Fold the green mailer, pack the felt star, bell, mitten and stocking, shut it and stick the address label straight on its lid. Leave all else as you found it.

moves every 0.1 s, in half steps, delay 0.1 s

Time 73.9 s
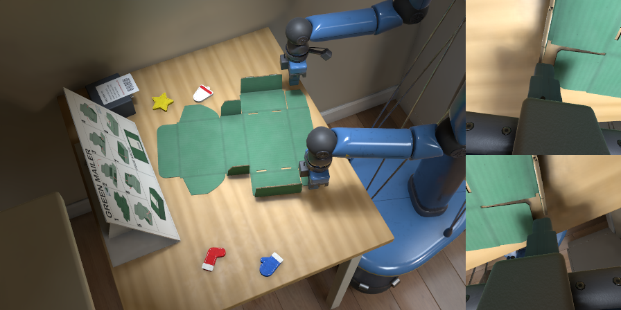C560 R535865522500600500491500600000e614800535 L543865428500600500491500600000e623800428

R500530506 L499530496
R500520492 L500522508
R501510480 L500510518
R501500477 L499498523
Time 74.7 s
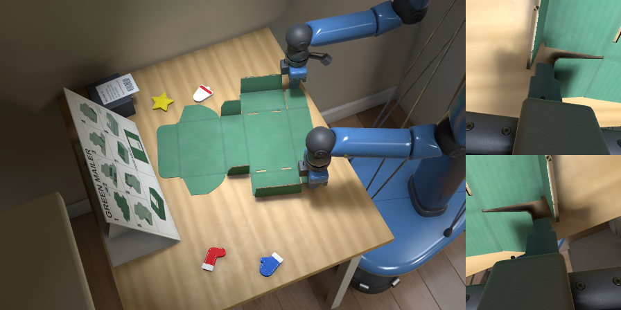C560 R536864517500600500491499600000e613800535 L543864433500600499491501600000e622800428

R504462462 L496462538
R504468453 L496468547
R505480445 L494480556503500500500
R503488441496500498500 L494488559506500500500
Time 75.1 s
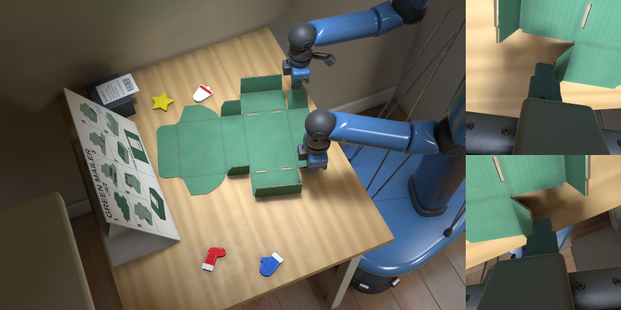C560 R537857506500600500491500600000e612800535 L542857444500600500491500600000e620800428

R505498442486500499500 L495500558514500501500
R505510445476502497500 L495510555523500501500
R506522452473502497500 L496520547527500503500
R505530461475500499500 L496528538524500503500
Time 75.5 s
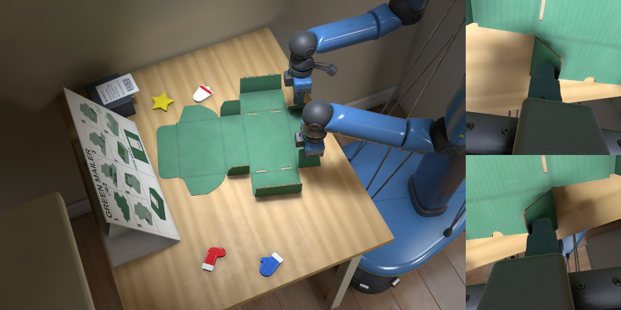C560 R537860496501599486492514599000e610800534 L541860454499599514491486599000e619800428

R503532470480500499500 L498534528518500502500
R501532480489500499500 L499534520513500502500
R501528489494500500500 L501528513
R500520494 L500518506
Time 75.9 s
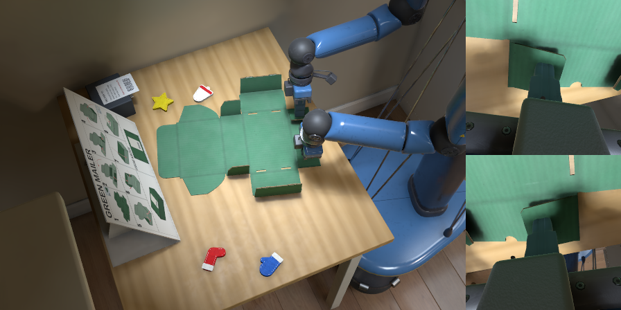C560 R538867491502597476492524597000e610800534 L540867459498597524491476597000e619800428

R500492506501500501500 L500492497
R499464517507500502500 L502466485494500500500
R497452535520500501500 L503452465482500498500
R497454554530500503500 L505454445470500497500
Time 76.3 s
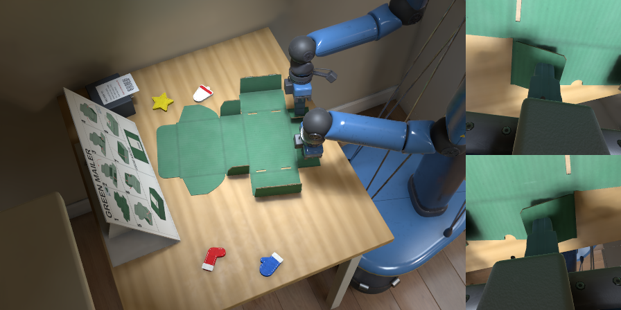C560 R537861495501598483492517598000e611800534 L541861455498598518491482598000e620800428

R493472570530500503500 L506472428470500497500
R493486576523496501500 L507488424476504497540
R489468550510478505500 L504488451486522499540
R484444512497458508540 L502482482494542500540
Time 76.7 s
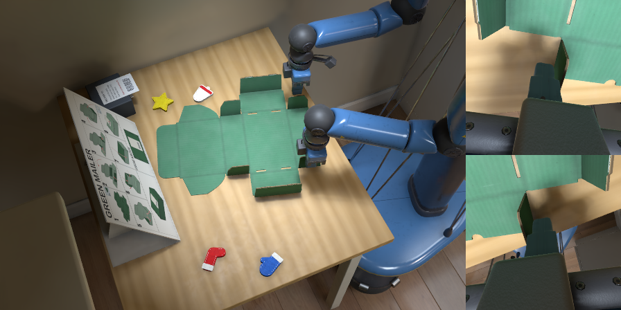C560 R535853509498600497480502598000e612800535 L542856441500600500503500600004e621800428

R478450472491444508540 L503478495497558500540
R471468437490436509540 L503476497500566500540
R468488413488434511540 L501478499500566500540
R467500400485432510540 L500480500500568500540
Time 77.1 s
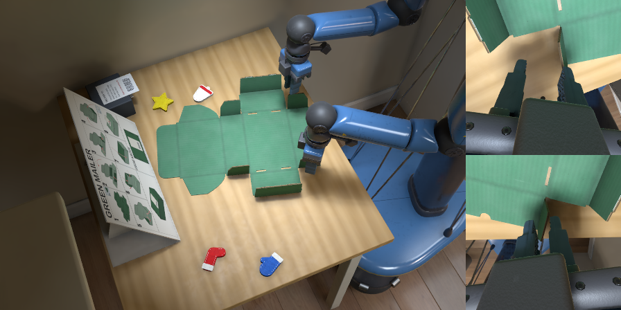C560 R530847497494599488441506581032e607799533 L542852441500600500544500590055e621800428

R468504395485432510540 L503486506500568500500
R469508396487434512534 L502492511500568500500
R467520403487434512500 L499500517500568500500
R467534412487434509500 L497506521500566500500
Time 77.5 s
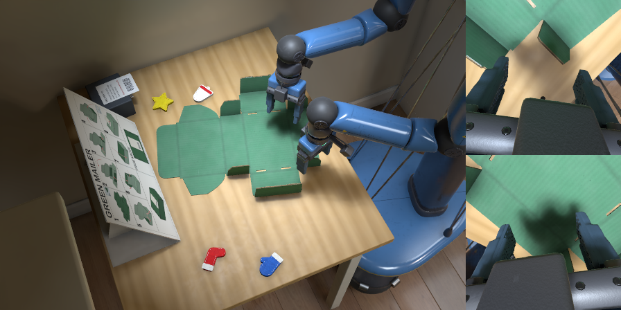C560 R522851472497597474406506533080e595798526 L543850443500600500587500549080e621800428

R469546426487438509500 L499508523500562500500
R469552439488444511500 L499508520500556500500
R476544455491458508500 L499506517500544500500
R485530471494472505500 L499504511500530500500
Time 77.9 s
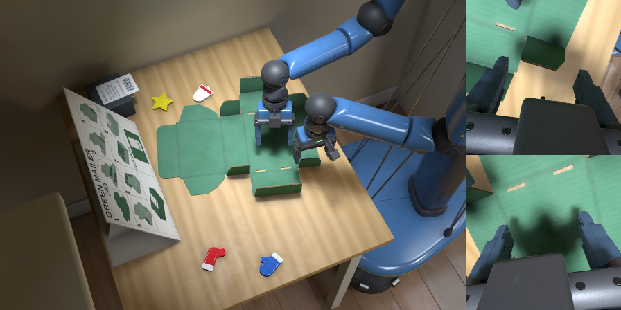C560 R516860460502595467400501498080e584793519 L542852447500600500599500516080e620800428

R492516485496486504500 L501502504500516500500
R499506496499496501500 L501500501
hold
hold
